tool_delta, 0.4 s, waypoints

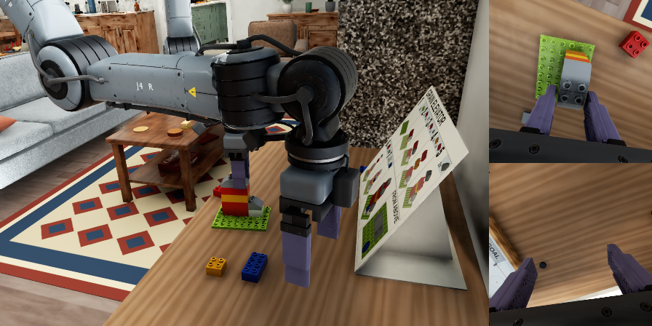R 71 308 407, 0 100 0, 50 0 86, 94. L -29 416 829, 0 100 0, 18 0 98, 39. Base. Camera 1266, -2 41 91, 100 5 0

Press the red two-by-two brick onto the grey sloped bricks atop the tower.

R500500500 L512502474500500501509
